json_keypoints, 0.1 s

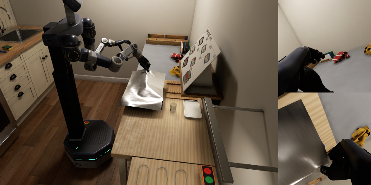R 595 69 137, 53 -70 -48, 29 68 -67, 0, tips 10 42 124, 17 51 125, 6 45 63, -10 43 56, -22 42 51. L 384 472 176, 68 8 -73, -67 -34 -66, 96, tips 15 9 124, 21 -103 125, 4 -104 125, -12 -104 122, -27 -102 104. Base. Camera 558 -1430 961, -2 82 -57, 100 3 1
{"right": {"points": [531.3, 152.7, 194.6, 592.4, 62.0, 144.1, 598.2, 75.6, 130.6], "thumb": [10.1, 42.4, 124.0], "index": [16.6, 51.4, 125.5], "middle": [6.3, 45.1, 62.6], "ring": [-9.7, 42.7, 55.9], "little": [-21.7, 41.8, 51.2]}, "left": {"points": [303.1, 462.4, 263.4, 345.3, 452.1, 137.4, 423.3, 491.4, 213.7], "thumb": [14.8, 9.3, 123.8], "index": [21.2, -103.0, 125.0], "middle": [3.9, -103.5, 125.4], "ring": [-12.5, -103.5, 121.8], "little": [-27.5, -101.6, 103.8]}, "base": [0.0, 0.0, 0.000]}

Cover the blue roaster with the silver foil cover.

{"right": {"points": [532.2, 167.6, 167.0, 593.0, 74.8, 120.1, 598.8, 88.1, 105.8], "thumb": [16.6, 54.9, 119.7], "index": [19.3, 38.6, 120.2], "middle": [6.3, 44.8, 63.3], "ring": [-9.8, 42.9, 55.7], "little": [-21.1, 41.7, 50.9]}, "left": {"points": [303.1, 462.3, 263.4, 345.3, 452.0, 137.4, 423.3, 491.2, 213.8], "thumb": [14.9, 8.5, 123.9], "index": [21.1, -102.2, 125.5], "middle": [3.9, -103.8, 124.7], "ring": [-12.4, -103.5, 121.9], "little": [-27.9, -102.7, 103.2]}}
